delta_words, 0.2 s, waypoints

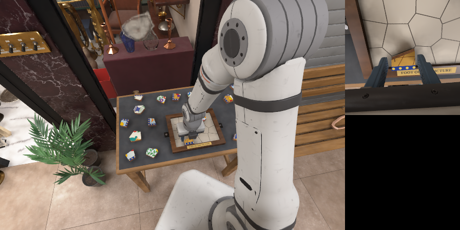R 76 688 326, 0 100 1, 98 0 21, 50. Base. Head 26 57. Camera 739, 0 83 55, 100 0 0

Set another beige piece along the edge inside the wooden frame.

R left 44 up 13 away 46 tipaway 0 open 11 B501500500 E499500
